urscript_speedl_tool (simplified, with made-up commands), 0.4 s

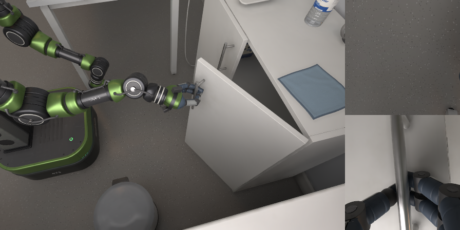R 102 622 442, 83 38 42, -45 0 89, 0, tips 0 0 142, 12 2 145, -12 2 145. L -365 1000 691, 22 97 5, -95 22 -24, 126, tips 0 75 145, 12 -74 147, -12 -74 147. Camera 1304, 1 87 49, 100 -1 0

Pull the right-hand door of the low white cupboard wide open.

right: speedl(in_tool([0.074, -0.118, -0.181, -0.05, 0.00, -0.02]), a=5)
right: rq_move(255)
right: set_thumb([0.000, 0.000, 0.000])
right: set_index([0.000, 0.000, 0.000])
right: set_middle([0.000, 0.000, 0.000])
left: speedl(in_tool([0.000, 0.000, 0.000, 0.00, 0.00, 0.00]), a=5)
left: rq_move(0)
left: set_thumb([0.000, 0.000, 0.000])
left: set_index([0.000, 0.000, 0.000])
left: set_middle([0.000, 0.000, 0.000])
